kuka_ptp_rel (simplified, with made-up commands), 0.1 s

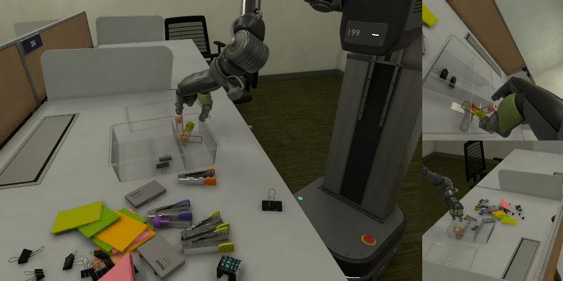R joints 116 14 36 84 -99 -79 113, 561 -175 93, -7 -30 -95, 61 -77 19, 28, tips 16 20 114, 17 80 113, 6 50 70, -12 46 63, -26 44 58. Torso joints 653. Camera 912 377 381, -52 -70 -49, -79 61 -3

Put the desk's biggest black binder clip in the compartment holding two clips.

PTP_REL {A1 0.22, A2 -1.12, A3 1.68, A4 -0.07, A5 0.77, A6 0.94, A7 1.10}
GRIP(31.7)
